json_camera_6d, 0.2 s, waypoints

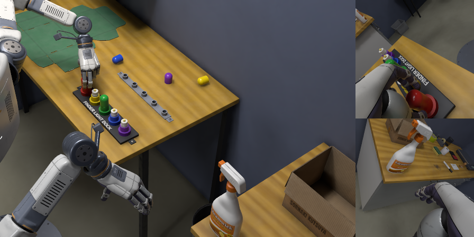R -136 216 1348, -5 73 69, 99 12 -5, 96, tips 15 -12 123, 21 106 124, 4 106 125, -13 107 122, -28 104 102. L -373 -150 2058, -10 75 66, -35 -65 68, 40, tips 15 -19 125, 24 -74 126, 6 -74 126, -10 -40 62, -21 -39 56. Base. Camera 1393, 5 -73 -69
{"right": {"position": [-0.136, 0.216, 1.348], "rotation": [0.121, -0.676, 0.726, 0.991, 0.119, -0.054], "gripper": 0.096, "thumb": [0.015, -0.012, 0.123], "index": [0.021, 0.106, 0.124], "middle": [0.004, 0.106, 0.125], "ring": [-0.013, 0.107, 0.122], "little": [-0.028, 0.104, 0.102]}, "left": {"position": [-0.373, -0.150, 2.058], "rotation": [-0.931, 0.158, -0.328, -0.349, -0.645, 0.680], "gripper": 0.040, "thumb": [0.015, -0.019, 0.125], "index": [0.024, -0.074, 0.126], "middle": [0.006, -0.074, 0.126], "ring": [-0.010, -0.040, 0.062], "little": [-0.021, -0.039, 0.056]}, "base": [0.000, 0.000, 0.000]}

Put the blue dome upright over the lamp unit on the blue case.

{"right": {"position": [-0.136, 0.215, 1.348], "rotation": [0.120, -0.677, 0.726, 0.991, 0.119, -0.054], "gripper": 0.096, "thumb": [0.015, -0.012, 0.123], "index": [0.021, 0.106, 0.124], "middle": [0.004, 0.106, 0.125], "ring": [-0.013, 0.107, 0.122], "little": [-0.028, 0.104, 0.102]}, "left": {"position": [-0.369, -0.175, 2.043], "rotation": [-0.930, 0.177, -0.323, -0.357, -0.650, 0.671], "gripper": 0.044, "thumb": [0.015, -0.017, 0.125], "index": [0.023, -0.076, 0.126], "middle": [0.006, -0.076, 0.126], "ring": [-0.010, -0.040, 0.063], "little": [-0.021, -0.039, 0.059]}, "base": [0.000, 0.000, 0.000]}
